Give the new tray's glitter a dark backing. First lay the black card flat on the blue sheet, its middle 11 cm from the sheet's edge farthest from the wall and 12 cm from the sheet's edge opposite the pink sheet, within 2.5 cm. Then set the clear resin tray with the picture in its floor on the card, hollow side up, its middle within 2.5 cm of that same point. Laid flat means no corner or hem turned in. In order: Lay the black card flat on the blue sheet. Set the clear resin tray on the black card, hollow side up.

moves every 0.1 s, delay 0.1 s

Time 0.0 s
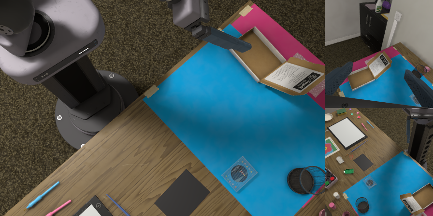C575 R545647338579561502504498400128e419571341

hold
R500501499
R499502497
R498504495500499500500
R498505493
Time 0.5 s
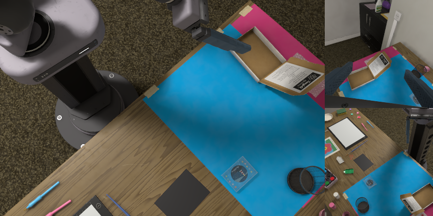C575 R545647337579561502504498400128e419571341

R497508489500498501500
R496511485500497501500
R494516477499496501500
R492521470499495501500
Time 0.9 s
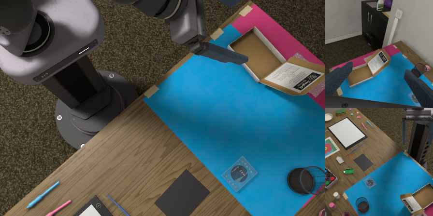C575 R543652331578562505508498400128e421571341

R491525465499494502500
R490527462499492503500
R489529461499491503500
R488530461498491503500
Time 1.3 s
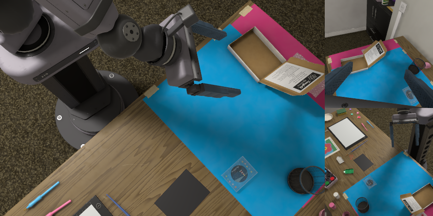C575 R539663315575565513518498402128e429572337

R488530461498491503500
R489530461498491504500
R489531461499491504500
R488531462499491504500
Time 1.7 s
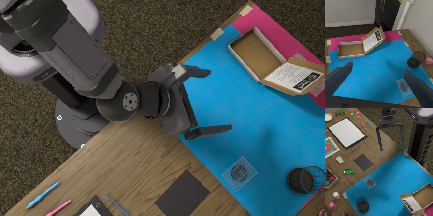C575 R534676298569569522532497405128e440577323

R488531462498490503500
R488531462498490503500
R489532462499491504500
R489533462499491504500
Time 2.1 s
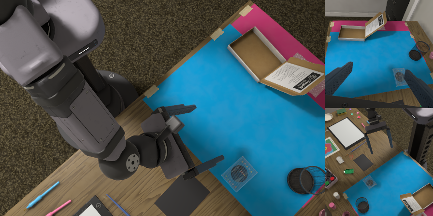C575 R530688283563572530545497411128e448587306

R489533463498491504500
R489533464498492503500
R490534464498492503500
R491536464499492503500
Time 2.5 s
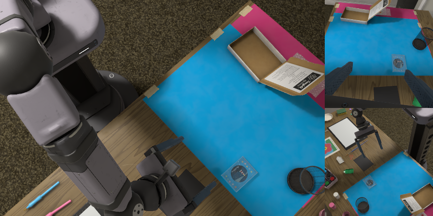C575 R525705265553576538559499419128e453602291

R492537465499493503500
R492538467498494502500
R494536472498495501500
R497533477
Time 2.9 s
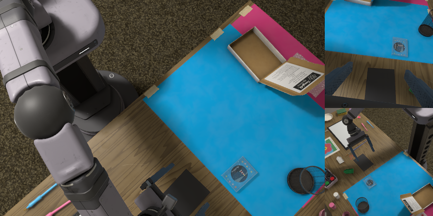C575 R522719252546578542567500426128e455625279

R499528484499499501500
R500524491
R502518495
R502512498
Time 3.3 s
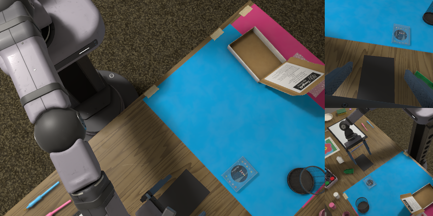C575 R520732246544579543569501428128e455645276

R502506499
R501502499
hold
hold
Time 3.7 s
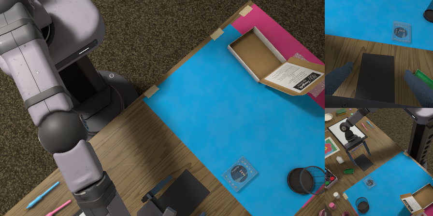C575 R521735245544579543569500428128e455649276

hold
R500504500501501498500
R499511499502502497500
R498516499502501497500
R499518499
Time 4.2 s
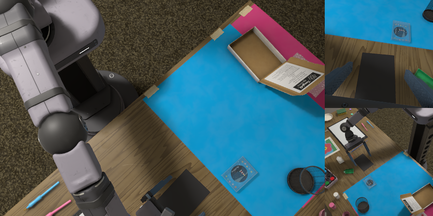C575 R521738245546577543568500427128e454652275

R501515500
R501510500
R501507500
hold
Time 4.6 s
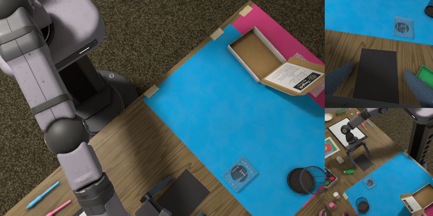C575 R521743245547576544568500427128e453663277

R501506500
hold
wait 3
R500503501500500501460
R500504501500500501460
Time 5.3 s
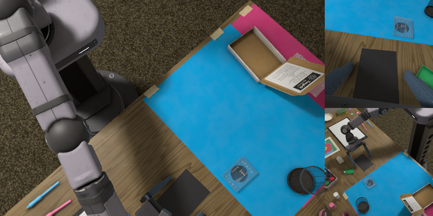C575 R520743245548576544568500427128e453665277

R499505502500500501460
R499505502500500501460
R499505502500500501490
R500505502500500501490
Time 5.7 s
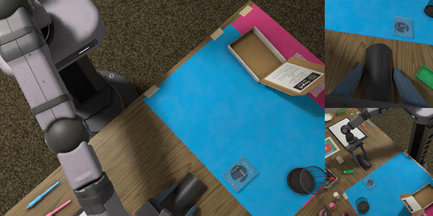C575 R520743245548576544568500427058e453663277

R500505502500500501496
hold
R500505503500500501497
R501505503501499501490
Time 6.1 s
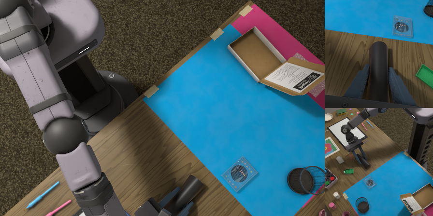C575 R520743244548576543568500426046e453661276

R501505502
R501505502500500500510e501500500
hold
hold
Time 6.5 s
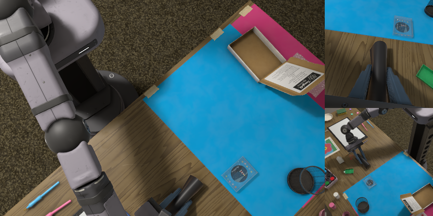C575 R519743245547576545568501427042e452663277

hold
hold
hold
R505501499
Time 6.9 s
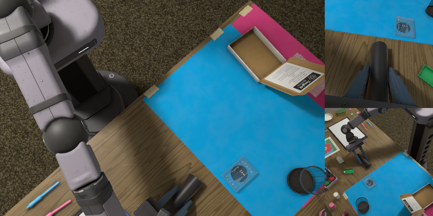C575 R519743245547576545568501427045e453662276

R506496499
R505491502
R501486505
R501482511
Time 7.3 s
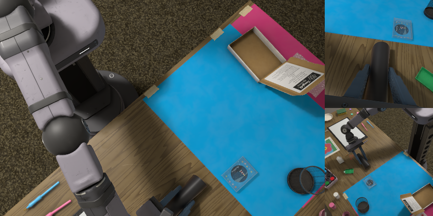C575 R521741245547576544568500427046e454657276

R502481517500501500500
R503482524500503500500
R504483530500504500500
R504485535501505500500
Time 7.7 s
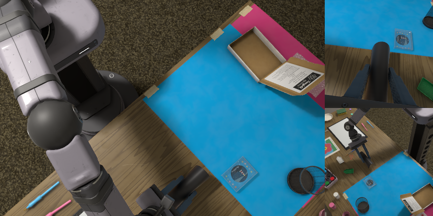C575 R522733252549576543566500425046e455636277

R506488542501507500500
R507490548501509500500
R506493550500510500500
R506496550500510500500
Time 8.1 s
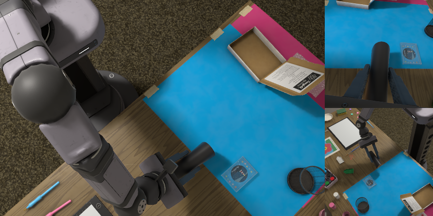C575 R525727272554576536556500417046e457616285

R507499551501510500500
R507502550501509500500
R507505549501509500500
R507507549501509499500
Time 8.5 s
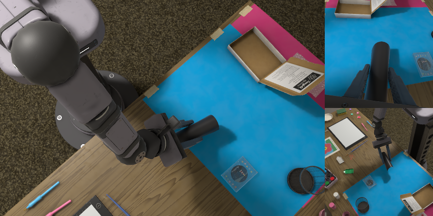C575 R527727294558577527543500410046e461604296

R507511548500508499500
R506516543500506500500
R505519536500504500500
R504520527
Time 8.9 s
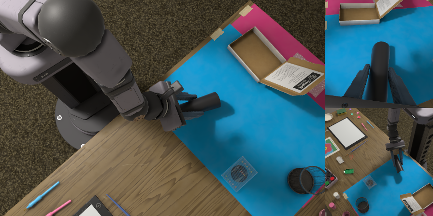C575 R529733314561577521533500406046e470603307

R502519518
R502517510
R502512504
R501508501501500500535
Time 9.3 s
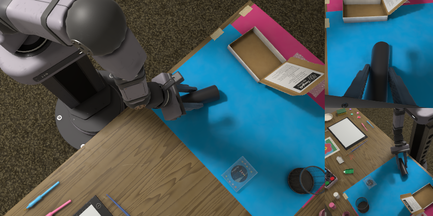C575 R530741321561577521533499405046e477610311

hold
hold
hold
hold
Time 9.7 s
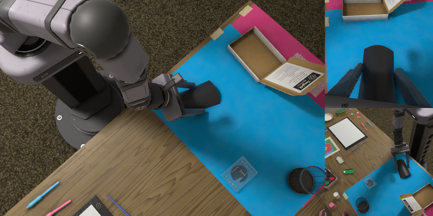C575 R530742322561576521532500405081e478612310

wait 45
R500500500500500500535
hold
hold
hold
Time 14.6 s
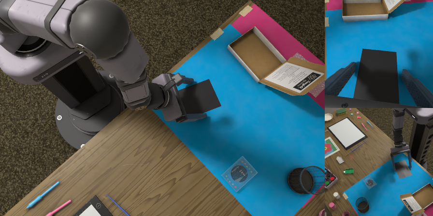C575 R530742321561576521532500405116e478612310

hold
hold
R501493500
R502485500501501501500
R502479500503503504500
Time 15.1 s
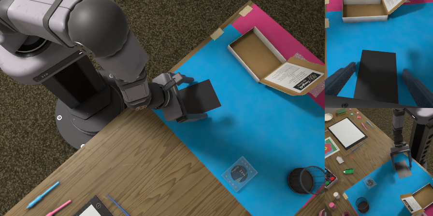C575 R530740321561576521532500405116e478611310

R501478497504505507500
R501484491504508510500
R502491485503511512500
R504497480501513511500
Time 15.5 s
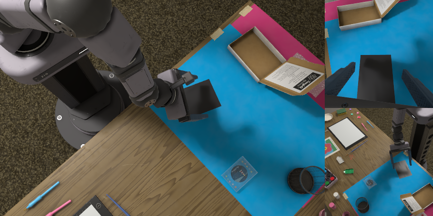C575 R531733320555581520524508403116e473601314

R505500477499514510500
R506500474497515508500
R508500471496516507503
R510500470496517505500
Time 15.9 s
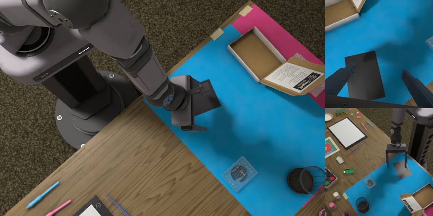C575 R533732308545589507499508400116e472599316

R512499469495517503500
R513498468494517501500
R514497470494515500500
R509498479496511500500
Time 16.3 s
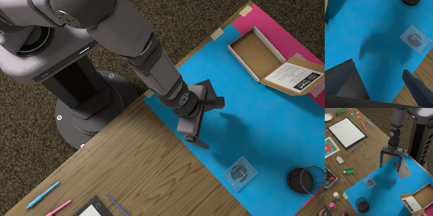C575 R539731295541591489474500403119e474600317

R506498488498507500500
R506497491498504499500
R506498492498503499500
R505499492498504499500
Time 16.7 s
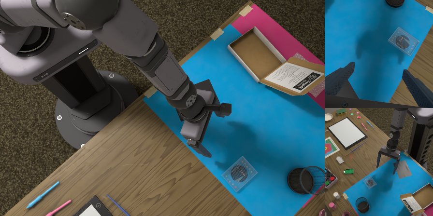C575 R541731289540590482465497406119e475602317

R504499493498504498500
R504498492498503498500e501502500
R504498492498503499500
R511498485497507497500
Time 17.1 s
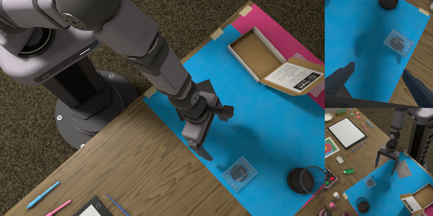C575 R543729286540589478460495408119e475603318

R515500477495512496503
R520494472494514493500
R521495471494514492500
R523495472494514490500
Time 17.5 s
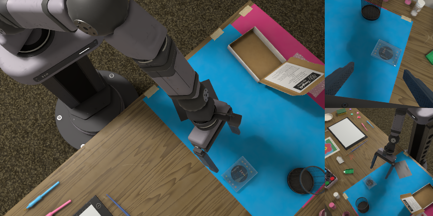C575 R550728276542583464444492417122e478606317

R524498474494513489500
R523502477495511489500
R520507481496509490500
R515512486497507492500
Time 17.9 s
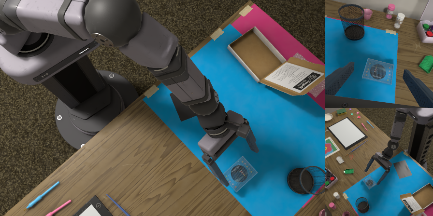C575 R559728266546575451431496428122e483615317

R510516491498504495500
R506515495499502497500
R502511498
R500506499
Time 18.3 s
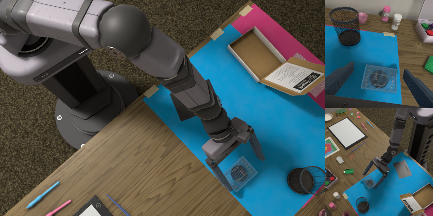C575 R564734262548569446425500433122e486624316

hold
hold
R500501500
R498504499
R496507497500501500500
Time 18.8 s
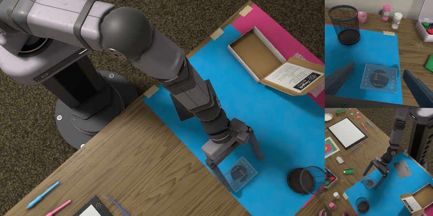C575 R564736261548569446425500433122e487626316

R496511496
R498512498500501500500
R499511500500501500500
R500508501
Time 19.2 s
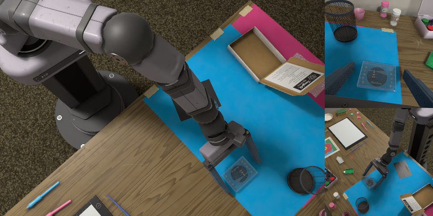C575 R563740260548569445424500435122e487629315

R500503500
hold
hold
R500500500500500500473
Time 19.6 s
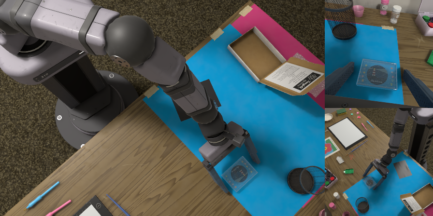C575 R563742260547569445424500435122e487630315

hold
hold
hold
R500500500500500500492
